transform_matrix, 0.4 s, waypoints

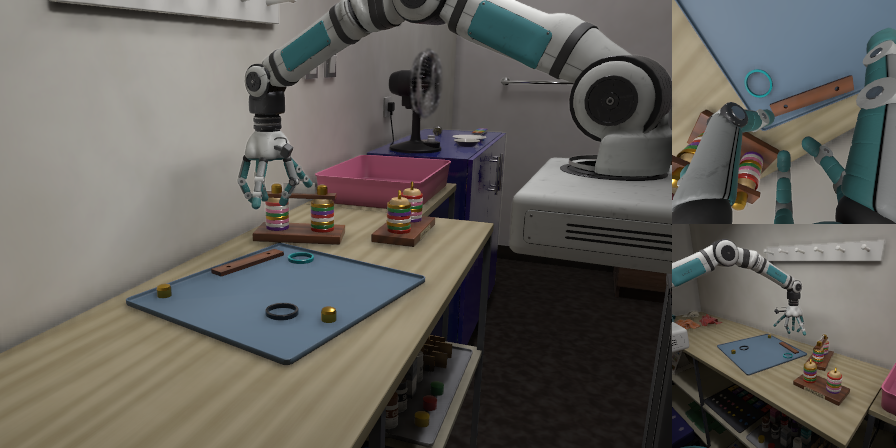R 744 -127 145, 0 -1 -100, 100 2 0, 47, tips 0 -32 147, 113 -36 129, 19 25 146, -18 25 146, -113 -36 129. Base. Camera 36 965 443, 43 -86 -27, -89 -45 0
matrix: -0.024 1.000 -0.001 0.744 1.000 0.024 -0.006 -0.127 -0.006 -0.001 -1.000 0.145; gripper: 0.047; thumb: 0.000 -0.032 0.147; index: 0.113 -0.036 0.129; middle: 0.019 0.025 0.146; ring: -0.018 0.025 0.146; little: -0.113 -0.036 0.129
base: 0.000 0.000 0.000

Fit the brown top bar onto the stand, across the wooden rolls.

matrix: 0.220 0.976 0.000 0.766 0.976 -0.220 -0.004 -0.082 -0.004 0.001 -1.000 0.085; gripper: 0.048; thumb: 0.000 -0.032 0.146; middle: 0.019 0.026 0.146; ring: -0.019 0.026 0.146; little: -0.113 -0.037 0.129
base: 0.000 0.000 0.001
